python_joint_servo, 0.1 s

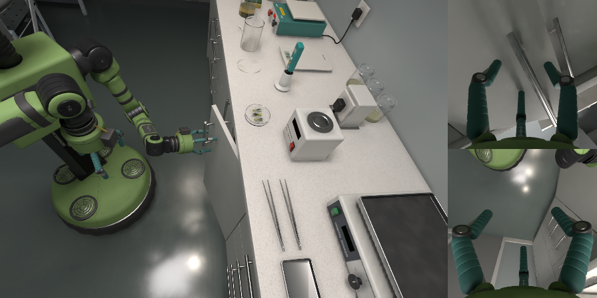R joints 120 14 -89 89 -61 98 -102, 413 2 960, 0 0 -100, 0 100 0, 102. L joints 7 12 -17 113 -60 -90 64, 489 371 736, 47 85 -23, -87 49 0, 80. Torso joints 529. Camera 798 -64 1514, -26 48 -84, 76 63 12
right.servo_j([2.092, 0.247, -1.557, 1.560, -1.063, 1.710, -1.788])
right.gripper.move(0.102)
left.servo_j([0.124, 0.214, -0.292, 1.966, -1.043, -1.565, 1.112])
left.gripper.move(0.080)
torso.move(0.529)

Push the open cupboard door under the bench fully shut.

left.servo_j([0.170, 0.328, -0.180, 1.920, -0.852, -1.438, 1.085])
